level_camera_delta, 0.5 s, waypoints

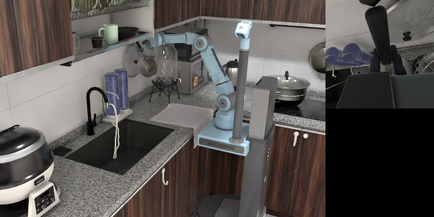R -167 579 2564, -77 51 39, 46 -1 89, 22. Base. Camera 1032, 0 37 93, 100 0 0

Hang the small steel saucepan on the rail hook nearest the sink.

R466506519500500500478 B500500500
